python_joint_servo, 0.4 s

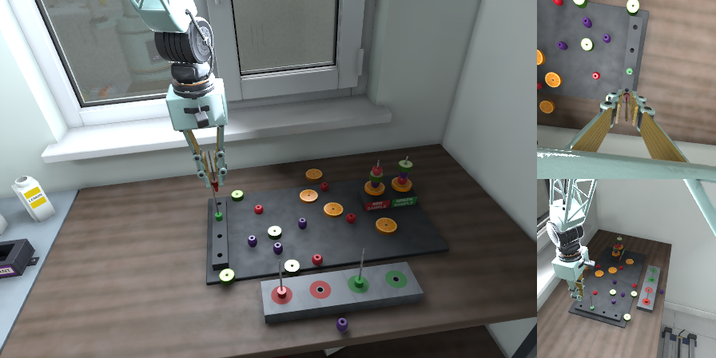R joints -4 46 107 0 26 -28, 782 55 126, 1 0 -100, -53 85 0, 17. Torso joints 234. Base. Camera 218 -412 659, 69 38 -61, 43 -90 -7
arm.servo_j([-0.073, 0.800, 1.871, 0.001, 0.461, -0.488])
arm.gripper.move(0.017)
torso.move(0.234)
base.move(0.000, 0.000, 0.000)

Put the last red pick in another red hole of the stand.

arm.servo_j([-0.018, 0.705, 1.899, 0.002, 0.538, -0.545])
arm.gripper.move(0.012)
